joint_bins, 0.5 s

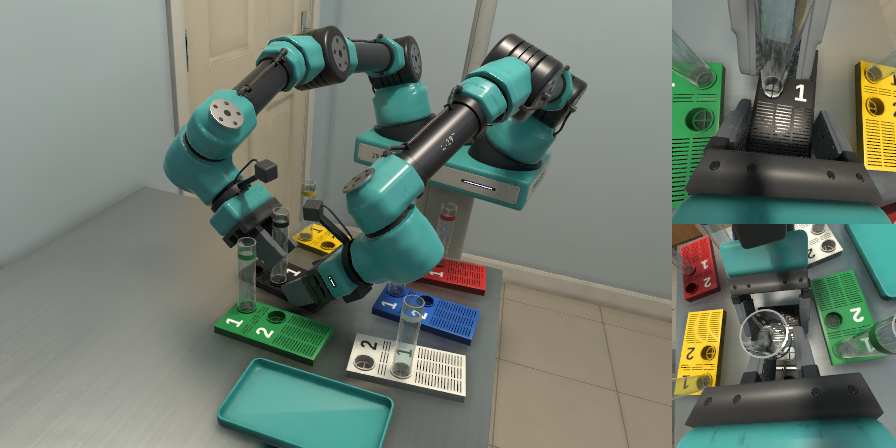R joints -8 78 28 34 77 84, 827 5 69, -8 79 -61, 99 11 0, 24. L joints -4 72 46 34 64 78, 809 51 22, 0 -77 -64, -100 0 0, 74. Camera 1372 399 484, -77 -43 -47, -52 85 8

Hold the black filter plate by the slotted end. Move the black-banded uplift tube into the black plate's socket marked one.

128 129 128 128 127 127 3 128 128 128 128 128 128 174
